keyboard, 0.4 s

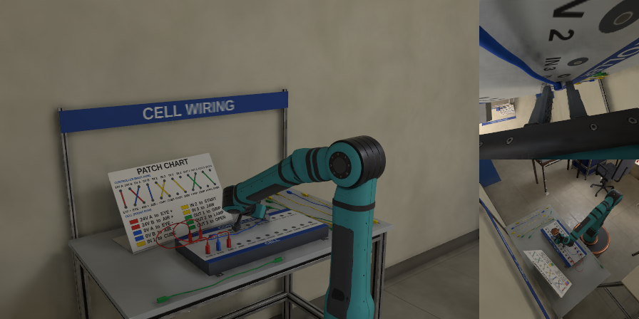R 82 633 1642, 49 55 67, -81 0 59, 23. Camera 694, 0 24 97, 100 2 0

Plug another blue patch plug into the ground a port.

> x23
